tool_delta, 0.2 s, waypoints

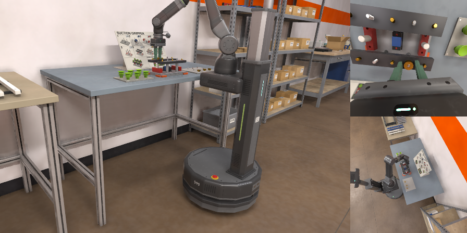R -110 191 1770, 0 100 0, -56 0 -83, 33. Base. Camera 1153, 1 33 94, 100 -5 0

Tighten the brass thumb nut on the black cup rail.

R500500500500500479500 B500500500
